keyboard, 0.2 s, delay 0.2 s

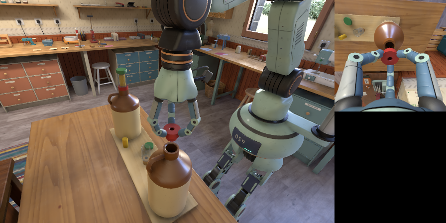R 23 250 304, 1 100 -5, 6 -5 -100, 33, tips 0 -25 144, 20 13 144, -22 13 145. Base. Camera 569, 2 55 83, 100 -4 0

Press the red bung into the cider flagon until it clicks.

> d1 f14 s1 x15
